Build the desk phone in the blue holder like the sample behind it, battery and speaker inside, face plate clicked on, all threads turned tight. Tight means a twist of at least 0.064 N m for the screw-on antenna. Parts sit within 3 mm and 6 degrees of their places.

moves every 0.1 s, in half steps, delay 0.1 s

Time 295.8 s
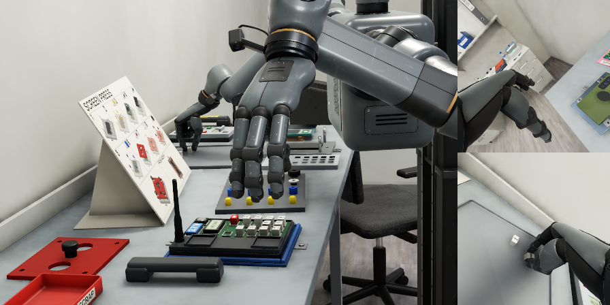C513 R461608747496600501405496530001t516533624i524557626m506544571r487540563e561513722 L509554449501600500540500592096t517513622i529394623m506393625r482393621e596554478

R499484501
R500466500
R500448500
R501440496500502500500
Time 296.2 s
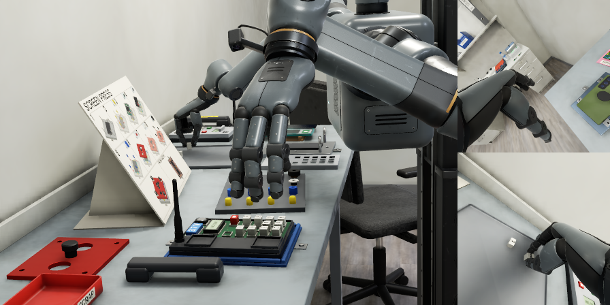C513 R461603747496600501405496530001t516533624i524557626m506544570r487540562e562512722 L509554449501600500540500592096t517513622i529394623m506393625r482393621e596554478

R511438489500514500500
R521444476500530500500e547488490
R528464469500538500500m500500499r500501499
R529492467500540500500
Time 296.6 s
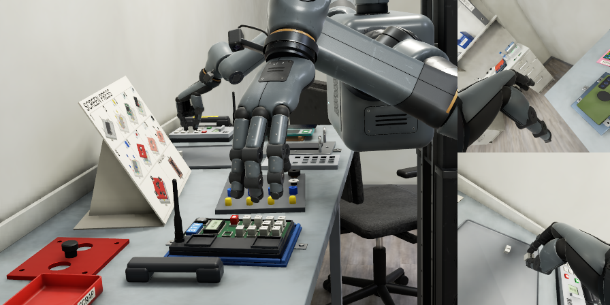C513 R464591744496600502410495543001t516533624i524557626m506544570r487540562e570509720 L509554449501600500540500592096t517513622i529394623m506393625r482393621e596554478

R527520473501538499500
R521538479500532500500
R513550484500520500500
R510556490499512499500
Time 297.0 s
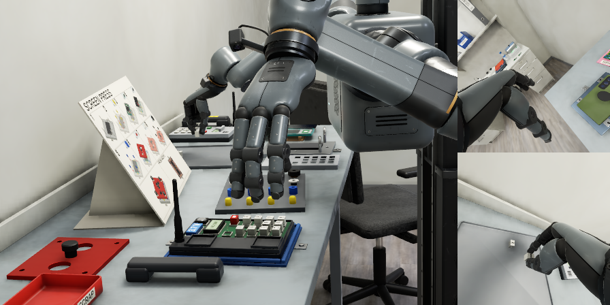C513 R469595738496600503424495565001t516533624i524557626m506544569r487541561e572508720 L509554449501600500540500592096t517513622i529394623m506393625r482393621e596554478

R504554496
R501546499500502500500
R501528499
hold
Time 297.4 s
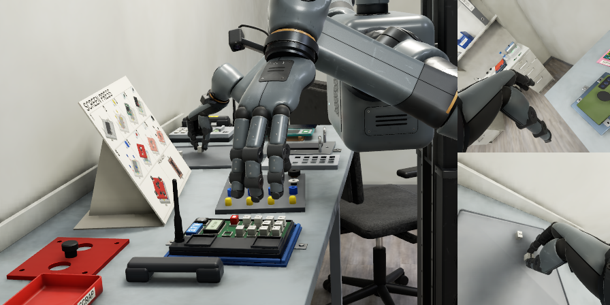C513 R470606737497600503426496567001t516533624i524557626m506544569r487541561e567511721 L509554449501600500540500592096t517513622i529394623m506393625r482393621e596554478

R500500500
hold
R500500500
R500502500
R500506500
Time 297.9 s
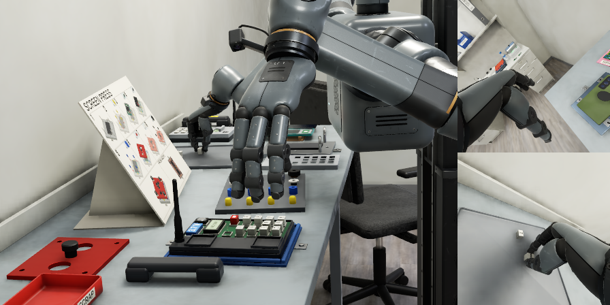C513 R470607737497600503426496567001t516533624i524557626m506544569r487541561e567511721 L509554449501600500540500592096t517513622i529394623m506393625r482393621e596554478

R500508500
R500506500
R500506500
R500508500
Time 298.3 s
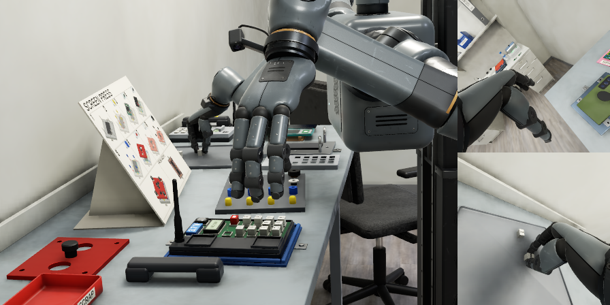C513 R470608737497600503426496567001t516533624i524557626m506544569r487541561e566511721 L509554449501600500540500592096t517513622i529394623m506393625r482393621e596554478

R501508501
R500498500
hold
hold
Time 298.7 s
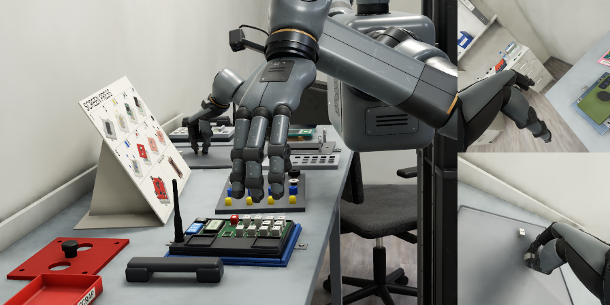C513 R470608737497600503426496567001t516533624i524557626m506544569r487541561e566511721 L509554449501600500540500592096t517513622i529394623m506393625r482393621e596554478

hold
hold
R500500500
Rt501503500i500497499
Rt499500500i500499500
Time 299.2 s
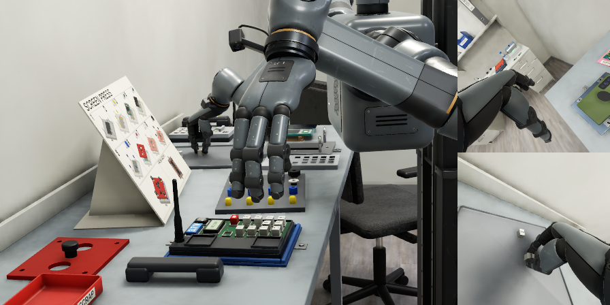C513 R470608737497600503426496567001t516533624i524557626m506544569r487541561e566511721 L509554449501600500540500592096t517513622i529394623m506393625r482393621e596554478

R501500501t500499500i500501500
Rt500498500i500502500
Ri500503500
Rt500497500i500503500
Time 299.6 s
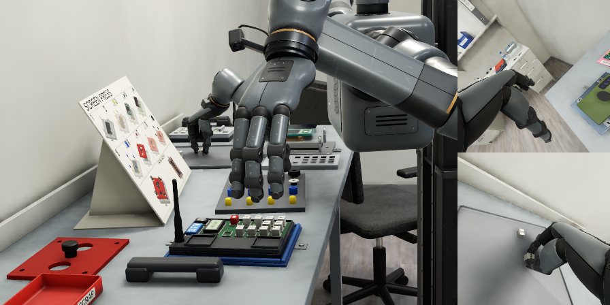C513 R470608737497600503426496567003t516531624i524558626m506544569r487541561e566511721 L509554449501600500540500592096t517513622i529394623m506393625r482393621e596554478

Rt501494499i501508499m500500502r500499502
Rt501496499i501506499m500500504r500499504
Rm500500504
Ri500501500m500500503r500500503
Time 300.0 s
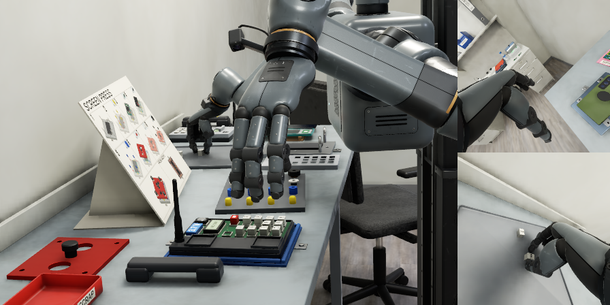C513 R470608737497600503426496567011t516527624i525565625m506544571r487540563e566511721 L509554449501600500540500592096t517513622i529394623m506393625r482393621e596554478

Rm500500502
hold
Rr500500501
hold
Rt500501500
R500492500
R500478500
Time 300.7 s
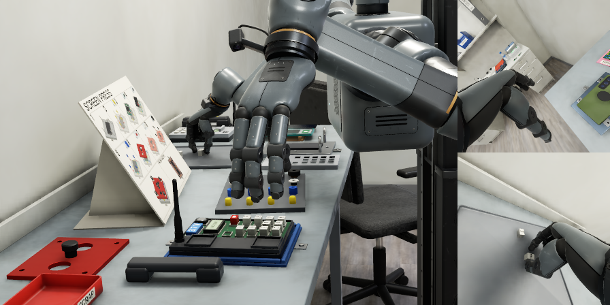C513 R470608737497600503426496567012t517527623i525566625m506544575r487540567e566511721 L509554449501600500540500592096t517513622i529394623m506393625r482393621e596554478

R500462500
R500448500500496500500
R499450499500482500500
R497466497500462500500
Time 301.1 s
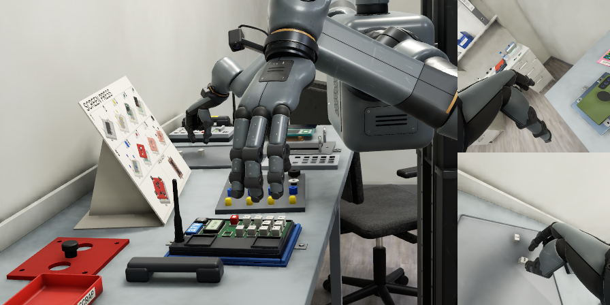C513 R470599737497600503424496565011t517527623i525566625m506544575r487540567e570509720 L509554449501600500540500592096t517513622i529394623m506393625r482393621e596554478

R499482499499448499500
R500490500497440500500
R499492499497440500500
R497494500500448500500
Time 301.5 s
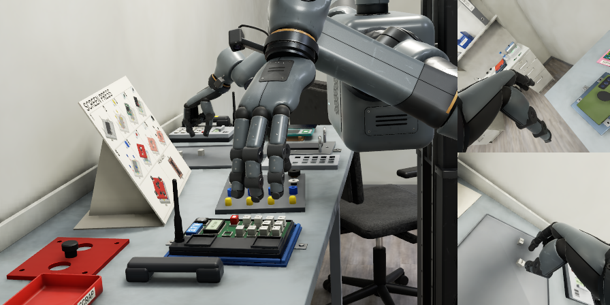C513 R470595737496600501405496532011t517527623i525566625m506544575r487540567e574506718 L509554449501600500540500592096t517513622i529394623m506393625r482393621e596554478

R499496499500454500500
R499498499500454500500
R497498497500454500500
R499500496499452499500
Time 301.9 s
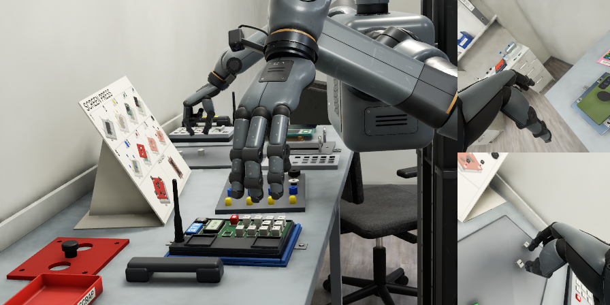C513 R469594737496600500400496498011t517527623i525566625m506544575r487540567e572506719 L509554449501600500540500592096t517513622i529394623m506393625r482393621e596554478

R499500496499446499500
R499498496499438499500
R497498497499434501500
R496498496499434501500
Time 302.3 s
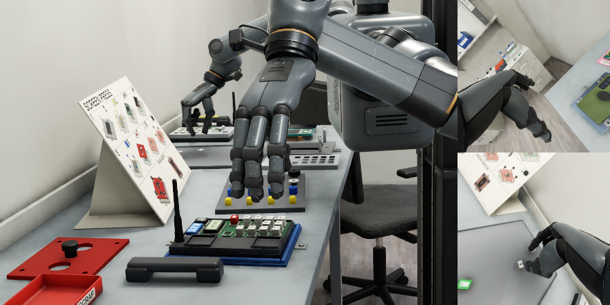C513 R469594736497600498409496458011t517527623i525566625m506544575r487540567e567510721 L509554449501600500540500592096t517513622i529394623m506393625r482393621e596554478

R497498497500436500500
R499498499499440499500
R499500499499440499500
R496502499500438500500
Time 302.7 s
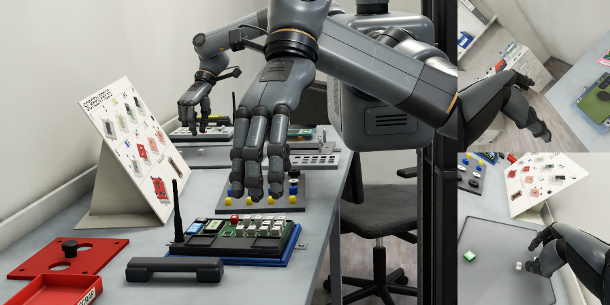C513 R468594735497600496437496422011t517527623i525566625m506544575r487540567e556513722 L509554449501600500540500592096t517513622i529394623m506393625r482393621e596554478

R496502499500436500500
R497502497499436499500
R497500497499434499500
R499502499500434500500
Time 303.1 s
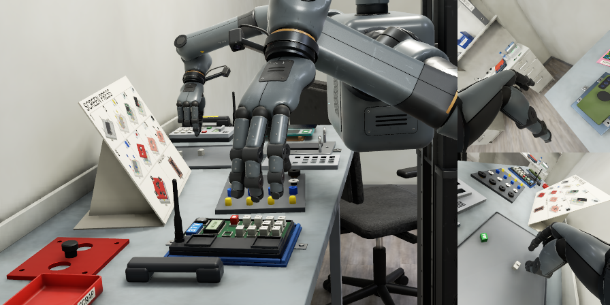C513 R468594735499600495480495402011t517527623i525566625m506544575r487540567e542517721 L509554449501600500540500592096t517513622i529394623m506393625r482393621e596554478

R499504499501434499500e435518478
R497504497501436499500
R494502497500440500500
R496504499499446499500
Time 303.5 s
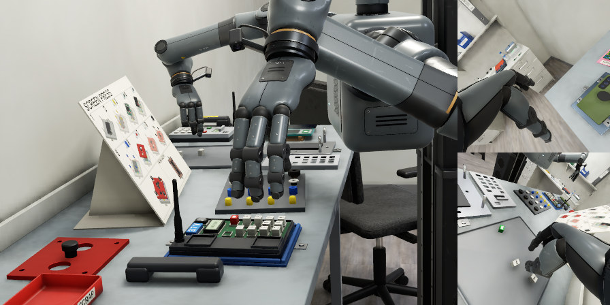C513 R467595734501600496528496404011t517527623i525566625m506544575r487540567e528522717 L509554449501600500540500592096t517513622i529394623m506393625r482393621e596554478

R499506499501454499500
R499506499501460499500
R499508499500462500500
R499510499500462500500
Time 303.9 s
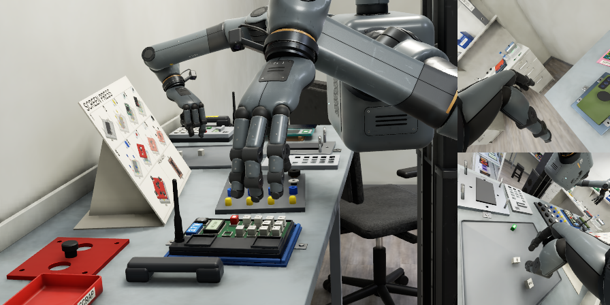C513 R467596734503600496558496419011t517527623i525566625m506544575r487540567e521525713 L509554449501600500540500592096t517513622i529394623m506393625r482393621e596554478

R499516499500468500500
R499520499500478500500
R500516500500486500500
R500508500
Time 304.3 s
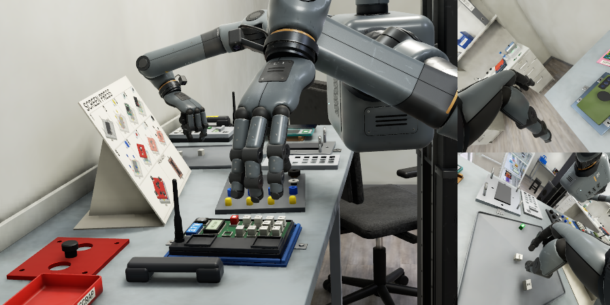C513 R467600734503600497574496432011t517527623i525566625m506544575r487540567e518527712 L509554449501600500540500592096t517513622i529394623m506393625r482393621e596554478

hold
hold
hold
R509512506e501500501
R516526510e503504503
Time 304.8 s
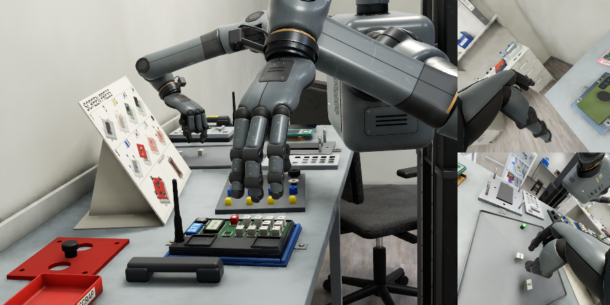C513 R467600734503600497575496434011t517527623i525566625m506544575r487540567e518528711 L509554449501600500540500592096t517513622i529394623m506393625r482393621e596554478

R516530510e503506503
R513528507
R506524503500498500500
R501520501
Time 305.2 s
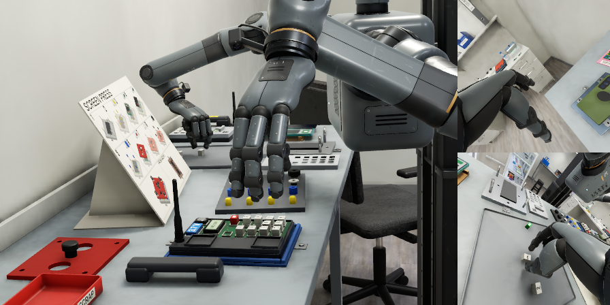C513 R469606736503600497575496433011t517527623i525566625m506544575r487540567e518529712 L509553449501600500540500592096t517513622i529394623m506393625r482393621e596554478

R500512500
hold
hold
Rt500501501i500497500
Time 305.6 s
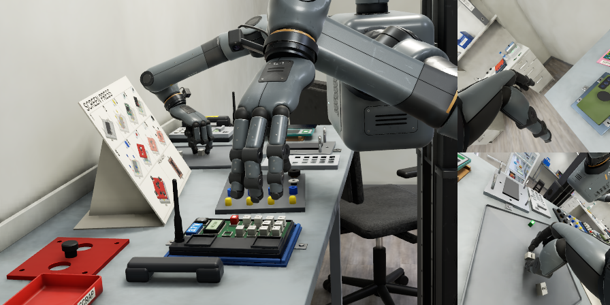C513 R470609736503600497575496434011t517527623i525566625m506544575r487540567e518531711 L509554449501600500540500592096t517513622i529394623m506393625r482393621e596554478

Rt500504501i499495500
Rt500504500i499494500
Rt500506500i499494500
Rt500506500i499494500
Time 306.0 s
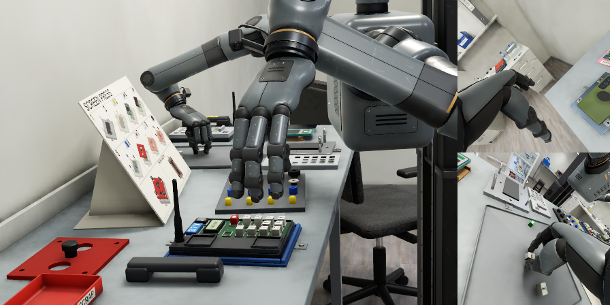C513 R470609736503600497575496434005t517531624i525561625m506544575r487540567e518531711 L509554449501600500540500592096t517513622i529394623m506393625r482393621e596554478

Rt500505500i499494500
Rt501502499i500497499
Rt501504498i500495497m500500498r500500498
Rm500500497r500500497
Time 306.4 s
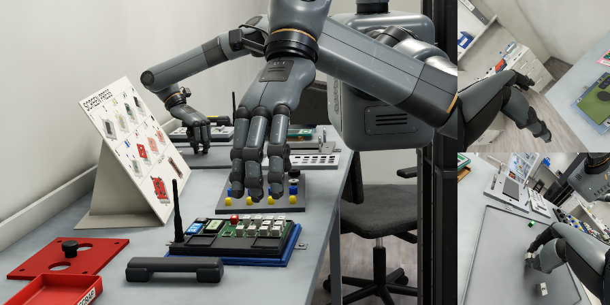C513 R470609736503600497575496434002t516533624i524558626m506544575r487540567e518531711 L509554449501600500540500592096t517513622i529394623m506393625r482393621e596554478

Rt501507498i500494498
Rm500500497r500500497
hold
hold
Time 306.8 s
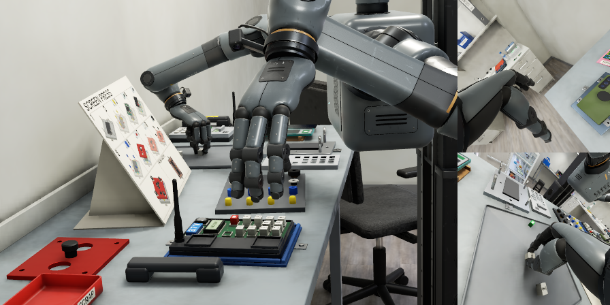C513 R470609736503600497575496434001t516534623i524558625m506544571r487540563e518531711 L509554449501600500540500592096t517513622i529394623m506393625r482393621e596554478

R500480500
R500456500
R500432500
R500416492
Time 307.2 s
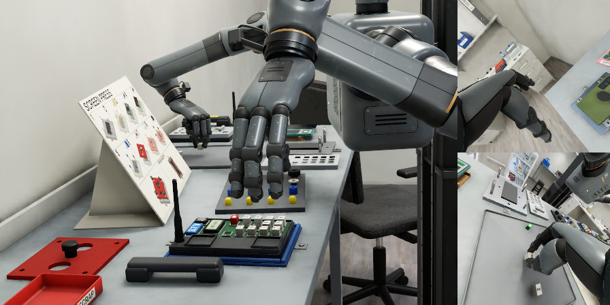C513 R470603736503600497575496434001t516533623i524558625m506544570r487540562e519528712 L509554449501600500540500592096t517513622i529394623m506393625r482393621e596554478

R507414462500500497500
R515426425501498496500e545444517
R520454394500498494500
R523482377501498493500
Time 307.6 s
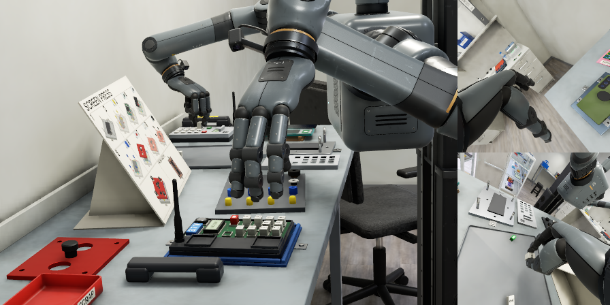C513 R472586725504600498576495435001t516533623i524557625m506544570r487540562e527518716 L509554449501600499540500592096t517513622i529394623m506393625r482393621e596554478

R524498373501496493500
R523502371499496493500
R524502370499498493500
R526502368499498493500e490490493
